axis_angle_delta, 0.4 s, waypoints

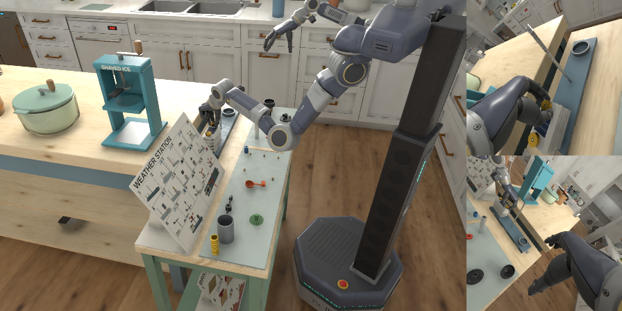R 584 -116 1118, 10 14 -98, 57 80 17, 96, tips 15 -12 123, 21 106 124, 4 106 125, -13 107 122, -28 104 102. L 589 317 916, 0 0 -100, -98 22 0, 17, tips 17 -30 124, 23 -62 126, 6 -62 125, -9 -40 58, -21 -39 53. Base. Camera -356 1167 1705, 56 -57 -61, -73 -69 -2

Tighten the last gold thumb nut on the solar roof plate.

right position: 0.1 0.0 0.0
left position: 0.1 0.1 0.0; rotation: 0.00 0.00 -1.00 41.4; gripper: 0.2; thumb: -0.1 -1.9 -0.6; index: -0.2 1.0 -0.4; middle: 0.0 0.8 -0.3; ring: -0.1 -0.2 -0.2; little: 0.0 -0.1 -0.1
base: 0.0 0.0 0.0
